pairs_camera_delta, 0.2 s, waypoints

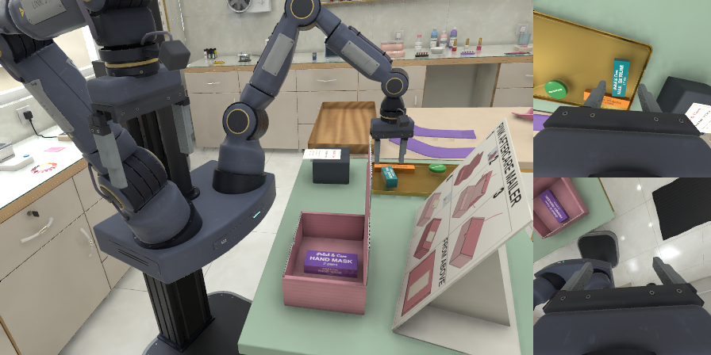R -155 -24 515, 7 89 45, -56 41 -72, 110. L 360 -54 1091, 7 89 44, -99 3 11, 58. Base. Camera 545, -7 -89 -45

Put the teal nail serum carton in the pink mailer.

R: position x=+0 y=+0 z=+0 rotation rx=+0.0 ry=+0.0 rz=-0.1 | L: position x=+4 y=+14 z=+9 rotation rx=+0.1 ry=+0.4 rz=+0.3 grip=-8 | base forward=+0 left=+0 turn_left=+0.0
